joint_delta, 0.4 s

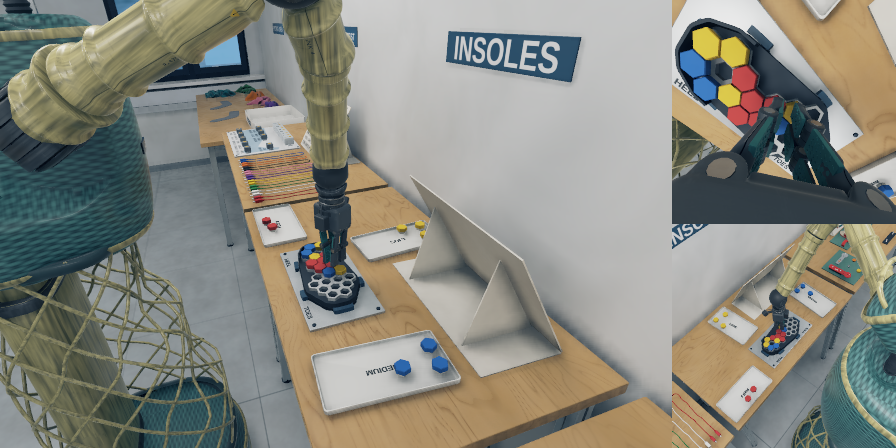R joints 122 30 24 121 -85 -37 44, 597 -213 87, -1 -1 -100, 47 -88 0, 13. Torso joints 807. Base. Camera 329 -1034 641, 28 84 -47, 94 -34 -4

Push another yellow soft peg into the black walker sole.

R455463571381609449438540 B500500500
